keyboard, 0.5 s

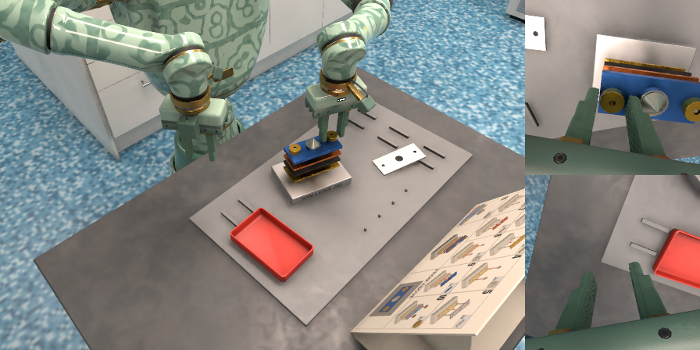R -134 617 617, 0 100 0, 98 0 -19, 36. L 132 653 705, 1 100 0, -95 1 -32, 30. Base. Camera 1668, -2 74 67, 100 2 0

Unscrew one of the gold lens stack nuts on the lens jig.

L> s1 i1 e40 x10
